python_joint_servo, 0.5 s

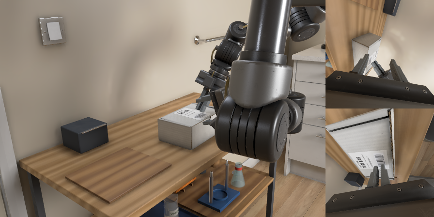R joints 47 12 -74 81 -51 -35 23, 498 36 912, 20 42 -88, -93 -20 -31, 7. L joints -7 22 -71 109 68 -19 -81, 383 136 952, 94 -6 -33, 34 8 94, 60. Torso joints 945. Base. Camera -248 773 1265, 75 -58 -32, -62 -79 -4
right.servo_j([0.812, 0.208, -1.299, 1.405, -0.890, -0.607, 0.405])
right.gripper.move(0.007)
left.servo_j([-0.114, 0.375, -1.237, 1.899, 1.179, -0.325, -1.408])
left.gripper.move(0.060)
torso.move(0.945)
base.move(0.000, 0.000, 0.000)

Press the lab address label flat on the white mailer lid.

right.servo_j([0.866, 0.431, -1.221, 1.672, -1.067, -0.555, 0.549])
right.gripper.move(0.060)
left.servo_j([-0.115, 0.377, -1.237, 1.899, 1.179, -0.324, -1.406])
